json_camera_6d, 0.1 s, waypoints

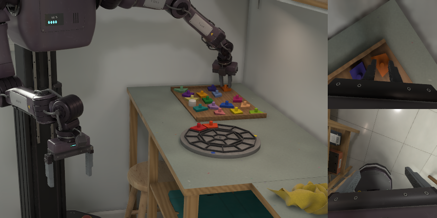R -269 195 1407, -3 94 33, -79 18 -59, 110. L 296 -118 2337, 12 79 60, 90 17 -39, 29. Base. Camera 1465, 3 -94 -33
{"right": {"position": [-0.269, 0.195, 1.407], "rotation": [0.615, 0.277, -0.738, -0.788, 0.178, -0.589], "gripper": 0.110}, "left": {"position": [0.296, -0.118, 2.337], "rotation": [0.411, -0.591, 0.694, 0.905, 0.168, -0.392], "gripper": 0.029}, "base": [0.000, 0.000, 0.000]}

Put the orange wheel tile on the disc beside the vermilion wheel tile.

{"right": {"position": [-0.269, 0.194, 1.407], "rotation": [0.615, 0.277, -0.739, -0.788, 0.179, -0.589], "gripper": 0.110}, "left": {"position": [0.295, -0.117, 2.337], "rotation": [0.411, -0.589, 0.696, 0.904, 0.168, -0.393], "gripper": 0.000}, "base": [0.000, 0.000, -0.001]}
